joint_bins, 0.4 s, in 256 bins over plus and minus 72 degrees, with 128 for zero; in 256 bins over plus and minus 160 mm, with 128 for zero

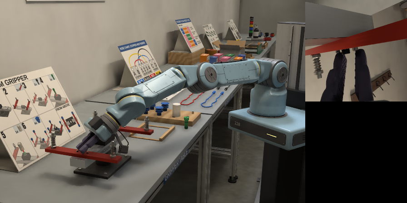R joints -2 82 23 23 -58 32 23, 940 69 87, 80 -5 -60, 5 100 -1, 14. Torso joints 507. Base. Camera 1388 1083 511, -54 -80 -25, -83 56 1

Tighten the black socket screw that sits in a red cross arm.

131 120 127 146 116 121 156 42 127 128 128 128
